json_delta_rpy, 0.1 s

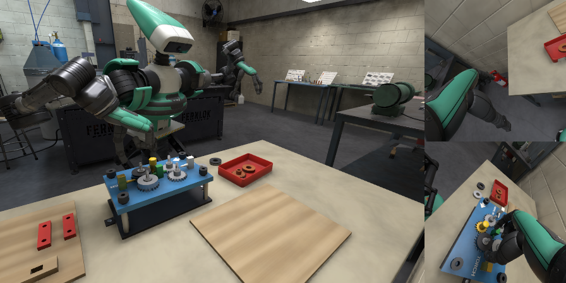R 338 -420 152, 0 0 -100, 50 86 0, 37, tips 15 11 125, 15 82 126, 6 44 74, -10 40 66, -22 39 60. L 380 228 252, 1 0 -100, -100 0 -1, 96, tips 15 12 123, 21 -106 124, 4 -106 125, -13 -107 122, -28 -104 102. Base. Camera 732 -750 383, -45 82 -36, 87 49 3

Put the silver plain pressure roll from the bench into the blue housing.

{"base": {"forward": -13.7, "left": 0.9, "turn_left": -1.0}}
